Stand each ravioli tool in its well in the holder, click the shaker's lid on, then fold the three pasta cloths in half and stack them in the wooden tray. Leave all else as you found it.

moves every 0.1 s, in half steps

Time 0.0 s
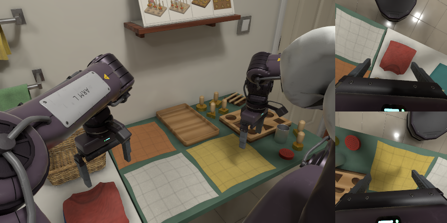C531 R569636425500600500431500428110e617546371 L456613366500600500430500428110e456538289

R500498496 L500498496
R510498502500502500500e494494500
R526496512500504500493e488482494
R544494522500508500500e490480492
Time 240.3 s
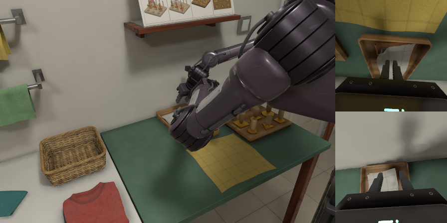C531 R511644520466583544588512547044e610562497 L527651473477590538412497453008e511585372

R498476496504500494500 L486516482
R500482496502500496500 L492510486502500496500
L498504492
R500496496 L498500496500500500503
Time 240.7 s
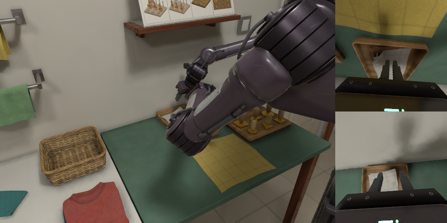C531 R511641520468583545588509547044e609561497 L525653471480590539412500453008e509585368

L500498498500500500503
L500498498500500500503
L500498496500500500503
L500498496500500500497
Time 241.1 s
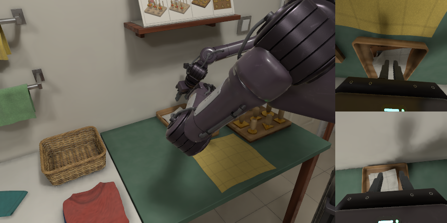C531 R511641520468583545588509547044e608561497 L525653471480590539412500453011e509585368

hold
hold
R502498498
hold
hold
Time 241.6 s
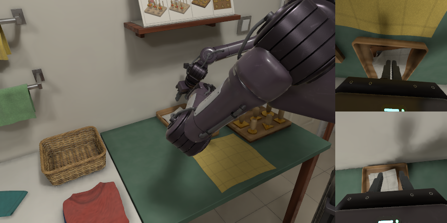C531 R511641520468583545588509547044e608561497 L525653471480590539412500453004e509585368

hold
L504502498
L506508500
L508514500
L510516500
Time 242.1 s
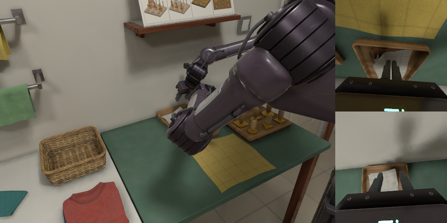C531 R511641520468583545588509547044e609561497 L526655472480590539412500453004e510585369

L516514502
L520508506
L522502508
L522500508
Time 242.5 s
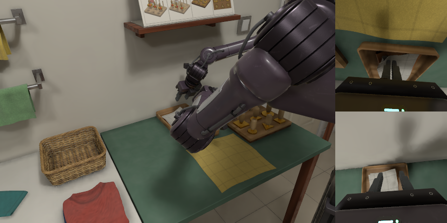C531 R511641520468583545588509547044e609561497 L529657473480590539412500453004e512585371

L522498508
L522498508
L522498508
L522496508
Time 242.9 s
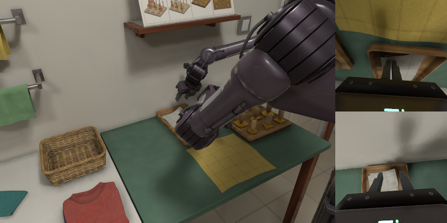C531 R511641520468583545588509547044e608561497 L535657476480590539411500453004e515585374

L518492506500500502500
L516486504
L510478500
L504476496
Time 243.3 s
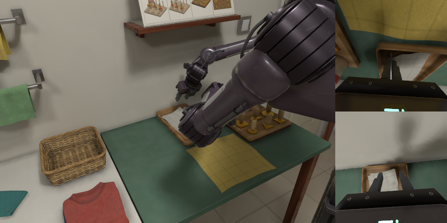C531 R511641520468583545588509547044e608561497 L538655477479590539411499454004e517585376

L500476490
L500476488
L498476486
L498478486
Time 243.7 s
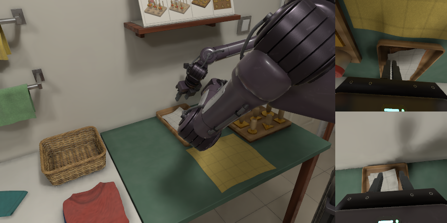C531 R511641520468583545588509547044e608561497 L538650475479590539411499453004e516587373

L498482488e494500498
L498486492
hold
hold
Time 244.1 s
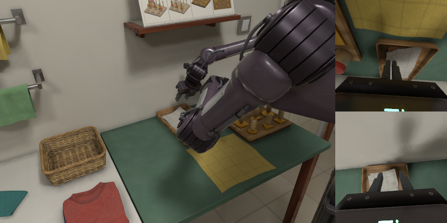C531 R511641520468583545588509547044e608561497 L537647474479590539411499453004e515587372

hold
R508498480502500498500 L506494482500500500540
R518498460502500496500 L512490464500500500540
R528498438502502496500 L518488446502500498540
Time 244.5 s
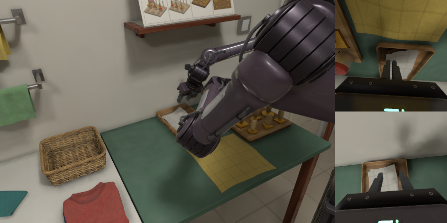C531 R513641515469584545588507547044e609562497 L539646469479590539412500453012e515588369

R535496422504502494500 L524486432502500498540
R539498416504500494500 L524484428500500500500
R537498418504500494500 L524486428
R539502420502502494500 L526490428
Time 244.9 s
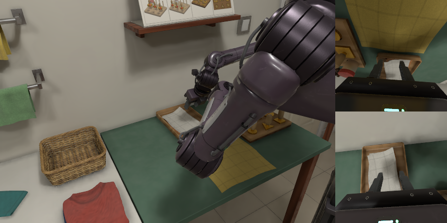C531 R522641497473584548589502546044e612565495 L545643454480590539411500454045e514592357

R537504418502502494500 L529494426
R539508418502502496500 L529500424500502500500
R537512424 L529508426500504500500
R522508452500502498500e496522482 L518508454
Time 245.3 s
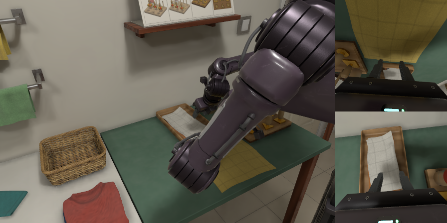C531 R530643480475584549589500545044e613573490 L551643438480590540411500455045e510592347

L506502484
hold
R500500500500500500500
hold
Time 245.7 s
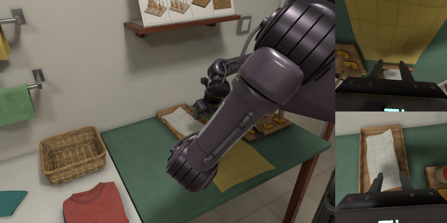C531 R530643480476584549589500545044e612574489 L551643438480590540411500455045e509591346

hold
hold
R500498498
R508502480500502500500 L508504480
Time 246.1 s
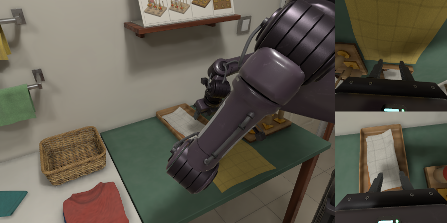C531 R530643480476584549590500544044e612574489 L551643437481590540411500455045e509591346

R524510448e512538468 L522510446500502500500
R537516424500504500500e522548456 L531516424500504500500
R541522420502504500500e518540460 L533524420500504500500
R537532426502504500500e496518482 L533534426500504500500
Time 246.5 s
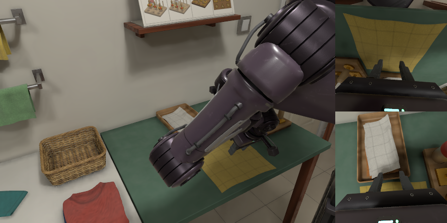C531 R538648464477584550591500542044e616583481 L558648422481590540410500457045e501586345

R528546438e472498504 L528548436
R518550456e458484516 L518552452
R512548474e456482518 L510548472
R508532488e468486514 L506532486
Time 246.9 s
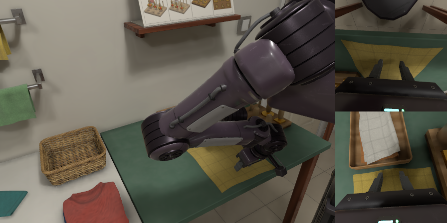C531 R541657456478583550591499542044e608580483 L561658414481590540409500458045e495578356

R506512494 L504514492
hold
hold
hold
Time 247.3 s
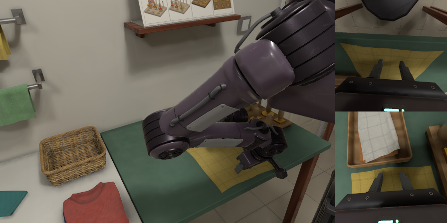C531 R542659456478584550591500542044e607580483 L562659413482590540409500458045e495578357

R498504498 L502504498
R496510496 L504510500
R496508494 L506514500
R498506498 L504516500
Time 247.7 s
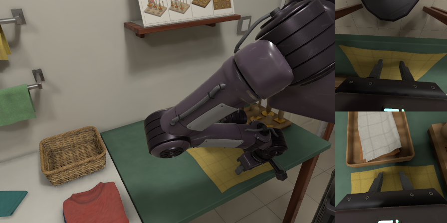C531 R541661455478584550591499542044e605580483 L562662413482590540409500458045e496579359

L502512498
L500510498
R502500498 L500508498
R502502498 L500506498
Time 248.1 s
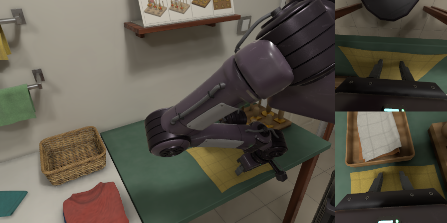C531 R541662455478584550591499542044e604579484 L562662413482590540409500458045e496578359

L500504498
R500500500
R500500500
R500502498 L500502498
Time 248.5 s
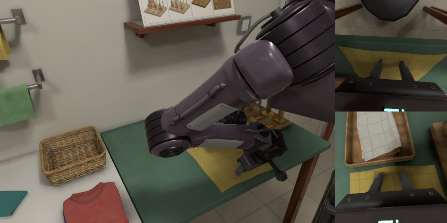C531 R541662455478584550591500542044e604579484 L562662413482590540409500458045e496578359

hold
hold
R502502498500500500496 L500504498500500500496
hold
hold
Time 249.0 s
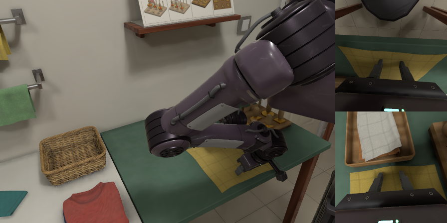C531 R541662455477584550591500542044e603579484 L562662413482590540409500458045e496578359

hold
hold
hold
hold
hold
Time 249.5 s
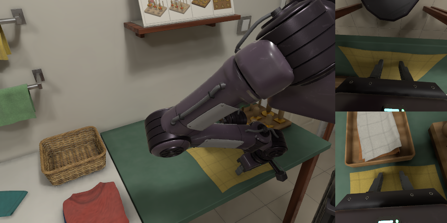C531 R541662455477584550591500542044e603579484 L562662413482590540409500458042e496578359

hold
R502504498
R502504498500500500495 L500502498500500500494
R502502498
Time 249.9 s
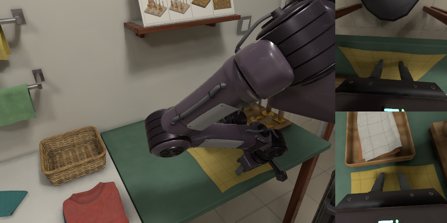C531 R541662455477583550591500542036e603578484 L562662413481590540409500458041e496578359

L502504498
hold
hold
hold
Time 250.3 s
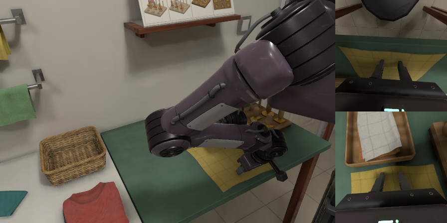C531 R541662455477583550591500542036e603579484 L562662413481590540409500458036e496578359

R502504500500500498494 L500504498500500500494
hold
hold
R502502500
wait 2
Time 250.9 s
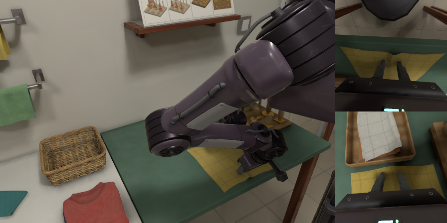C531 R541662455478584550591500542035e603579484 L562662413481590540409500458031e496578360

R502504500500500500500
hold
R504502500
hold
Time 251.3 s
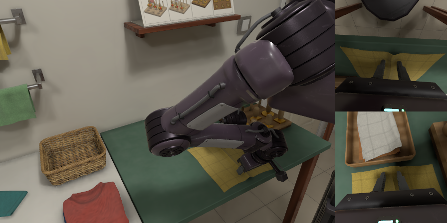C531 R541662455477584550591500542030e603579484 L562662413481590540409500458031e496578360

R502502500500500500495 L500504498500500500494
hold
R502504498
hold
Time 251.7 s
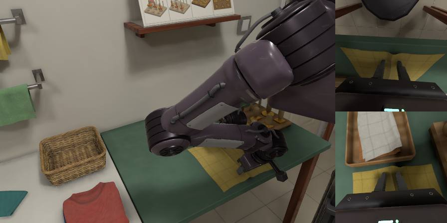C531 R541662455477583550591500542026e603578484 L563662413481589541409500458029e496578360

hold
R502502500
R502502500500500498495 L500504500498500498494
hold
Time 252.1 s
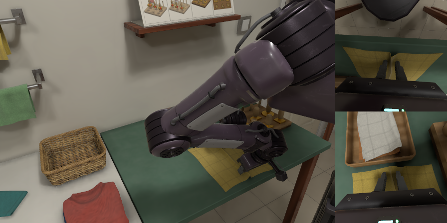C531 R541662455478584550591499542025e603579484 L562662413482590540409500457021e496579359

R502504498500500500495 L500504498500500500500
hold
hold
hold
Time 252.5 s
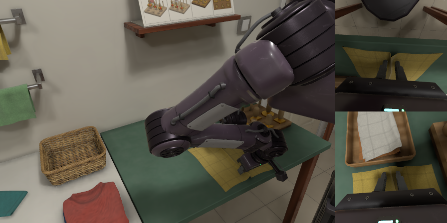C531 R541662455477583550591500542025e603579484 L562662413481590540409500458021e496578359

R504502500
hold
R502504500500500500497
hold
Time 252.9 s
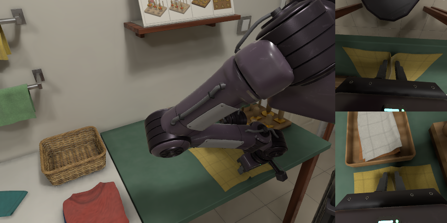C531 R541662455477583550591500542019e603578484 L562662413482590540409500458021e496579359

R502504498500500498497 L500506498500502500495
hold
R504504500498500500497
L500504498
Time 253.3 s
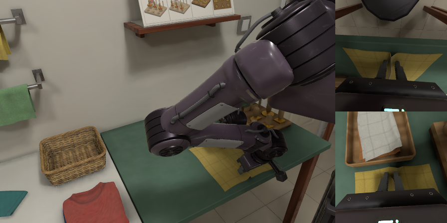C531 R541662455477584550591500542014e603578484 L562662413482590540409500458021e496578360

hold
hold
hold
L502506500500500500497
R502502500500500498496 L502504500500500500504
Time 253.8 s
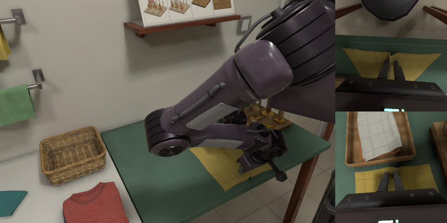C531 R541662455477584550591500542014e603578484 L562662413481590540409500458015e496578360

hold
R504504500
hold
R504504500500500500497 L502506500500500498504
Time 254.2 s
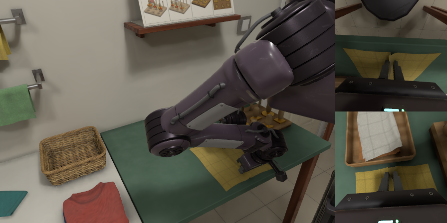C531 R541662455477584550591500542011e603578484 L562662413481590540409500458011e496578359

R504504500500500500497
R502504500500500500497
L502504498
L502504498500500500490
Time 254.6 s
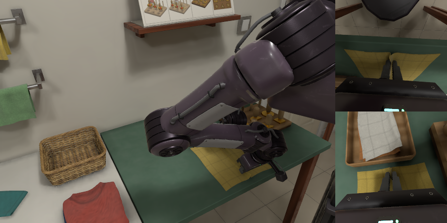C531 R541662455477584550591500542007e603578484 L562662413482590540409501458006e496578359

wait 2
R502502500 L500506500
hold
R502504500
hold
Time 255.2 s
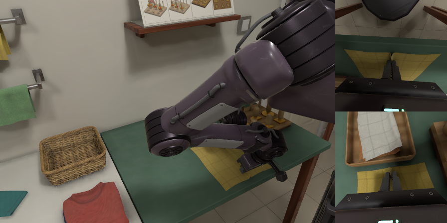C531 R541662455477584550591500542007e603578484 L562662413482590541409501458002e496578360

hold
Le502506488
Le502512474
Le504514470
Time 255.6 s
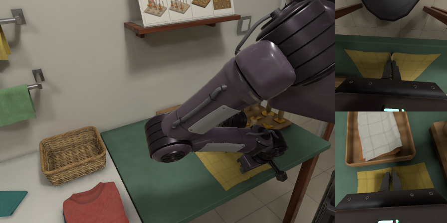C531 R541662455477584550591500542007e603578484 L562662413482590540409501458002e496580357

Le506514470
Le510516470
Le512518470
Le514518472
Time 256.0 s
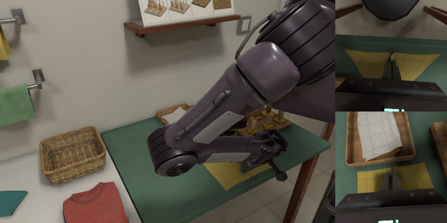C531 R541662455477584550591500542007e603578484 L562662413482590540409501458002e498583350

R502500500 L500502500e512514474
R502494500 L500496498
R502486500 L500486498
R502474498500498500500 L502474498498498500500
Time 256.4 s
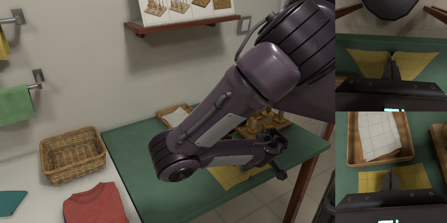C531 R541660455477584549591500542003e605579484 L562660413482590540409501458002e499584347

R502468498 L502468498
R500466496500498500500 L502468496500498502500
R500466498502498500500 L500468496
R500466500502498500500 L500466498500498500500
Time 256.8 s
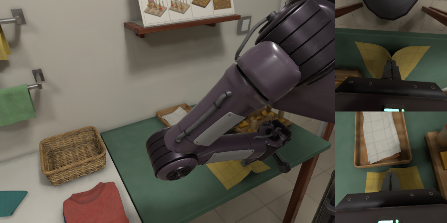C531 R541653455476584549590500544003e612583480 L562653413481590540410500456002e498583347

R500468498500498500500 L500468498
R500468498500498500500 L502468498500498500500
R500466498 L500468496
R498466496502498500500 L498466496500498500500
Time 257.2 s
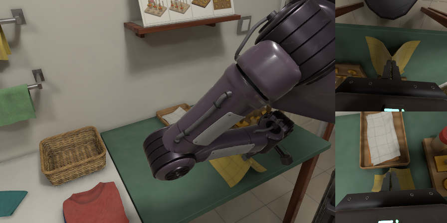C531 R541645455476584548589500545003e620588474 L562646413481590539411500455002e497582346

R494466494 L496466496
R492464494 L494466494
R492464492500498500500 L494466492500498500500
R492464492 L492466492
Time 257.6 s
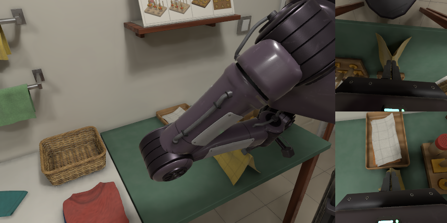C531 R539638454476584548589499546003e624592466 L561638412480590539411500454002e496581345

R492468492 L492468492
R494474494 L494474492
R496482496 L498484496
L500492498
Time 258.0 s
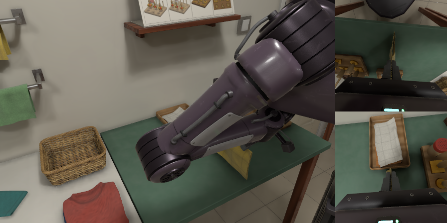C531 R538633453476584548589499546003e626595459 L559633411480590539411500454002e494580343

L502498498
hold
hold
hold
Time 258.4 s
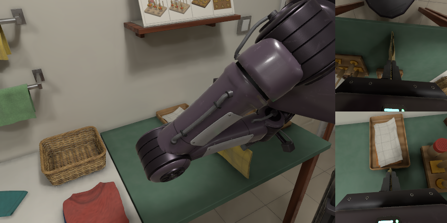C531 R538633453475584548589499546003e626595459 L559633411480590539411500454002e494580343

hold
L502500498
hold
hold
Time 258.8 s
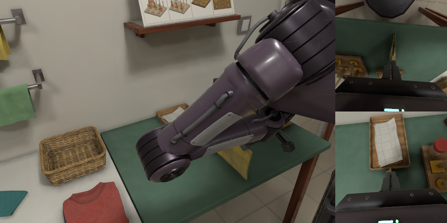C531 R538633453475584548589499546003e626595459 L559633411480590539411500454002e494580343

L502500498
hold
hold
hold
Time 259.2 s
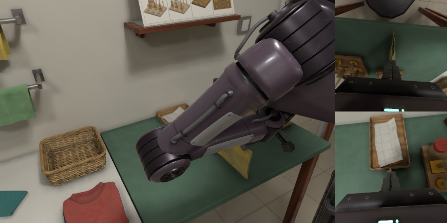C531 R538633453475584548589499546003e625595459 L559633411480590539411500454002e494580343

hold
hold
hold
hold
